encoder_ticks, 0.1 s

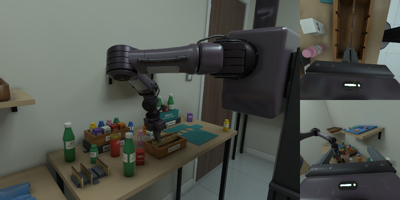R joints -17 52 54 119 -69 44 -114, 415 -302 443, 48 87 -7, 87 -49 -9, 110. L joints 86 46 -111 107 -54 -1 -121, 429 122 70, 0 -28 -96, -100 -1 1, 3. Torso joints 822. Base. Camera -181 748 458, 72 -66 -20, -67 -74 3
1858,2638,2663,3400,1263,2547,749,110,3032,2575,785,3266,1432,2042,667,3,822,0,0,2048

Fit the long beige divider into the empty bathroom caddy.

1858,2639,2663,3400,1263,2547,749,110,3025,2572,783,3259,1439,2037,662,0,822,0,0,2048
